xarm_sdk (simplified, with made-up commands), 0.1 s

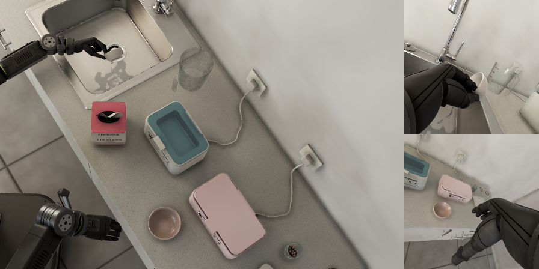R 467 -104 373, 0 0 -100, 100 0 0, 81, tips 13 -10 103, 18 89 104, 3 90 105, -11 90 102, -24 88 86. L 434 582 83, 80 -54 -27, -59 -78 -18, 0, tips 13 -35 104, 19 -45 105, 5 -44 105, -9 -36 47, -18 -35 43. Camera 532 -325 1793, 15 33 -93, 99 -1 16
right.set_servo_cartesian([467.0, -104.2, 373.0, -179.9, 0.1, 90.0])
right.set_gripper_position(850)
right.move_thumb(12.5, -10.3, 103.3)
right.move_index(17.8, 89.0, 104.3)
right.move_middle(3.3, 89.6, 105.3)
right.move_ring(-10.6, 89.9, 102.2)
right.move_little(-23.7, 87.8, 85.8)
left.set_servo_cartesian([433.7, 581.6, 82.5, -146.3, -71.2, -69.5])
left.set_gripper_position(0)
left.move_thumb(12.8, -34.8, 103.8)
left.move_index(19.1, -45.0, 104.7)
left.move_middle(5.3, -44.3, 105.0)
left.move_ring(-8.9, -35.8, 47.1)
left.move_little(-18.3, -34.8, 42.9)

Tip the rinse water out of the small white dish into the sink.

right.set_servo_cartesian([466.9, -104.3, 373.0, -180.0, 0.1, 90.0])
left.set_servo_cartesian([431.3, 588.1, 97.6, -140.9, -83.7, -74.7])
left.move_thumb(13.6, -67.4, 83.7)
left.move_index(14.8, -25.7, 94.0)
left.move_middle(3.0, -24.3, 90.9)
left.move_ring(-9.0, -36.1, 47.0)
left.move_little(-18.0, -34.8, 42.8)
